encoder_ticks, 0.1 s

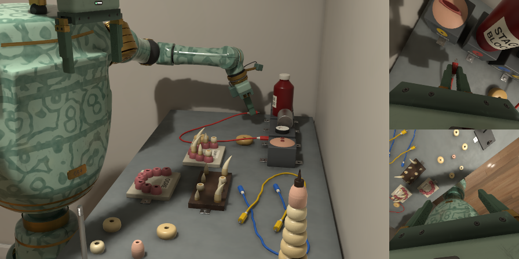R joints 134 28 -83 110 -95 124 -136, 338 -84 376, 0 0 -100, 0 -100 0, 110. L joints 126 123 -117 97 90 -79 43, 261 708 59, 30 26 -92, 66 -75 1, 12. Torso joints 316. Base. Camera 978 -661 542, -54 77 -34, 82 58 0
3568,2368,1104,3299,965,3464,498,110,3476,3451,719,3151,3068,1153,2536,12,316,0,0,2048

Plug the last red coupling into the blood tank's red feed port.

3569,2368,1104,3298,965,3466,497,110,3485,3446,730,3163,3112,1135,2444,0,315,0,0,2048
